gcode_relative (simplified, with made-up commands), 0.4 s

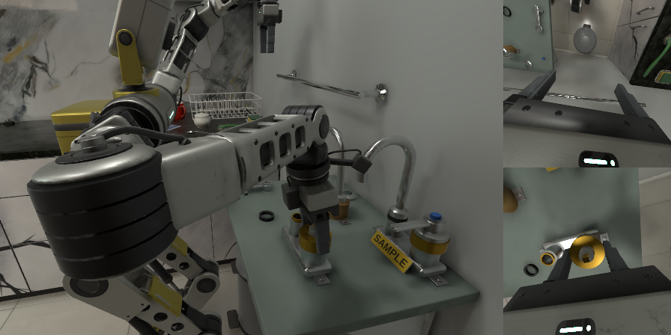R 384 -309 71, 17 1 -98, 5 -100 0, 57. L 406 268 387, 0 0 -100, 0 100 0, 110. Base. Camera 212 -699 379, 13 91 -39, 99 -15 -1

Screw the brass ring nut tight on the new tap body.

T1 G91 G1 X1.0 Y0.3 Z-0.2 A-0.1 B0.0 C-48.9 S47.1
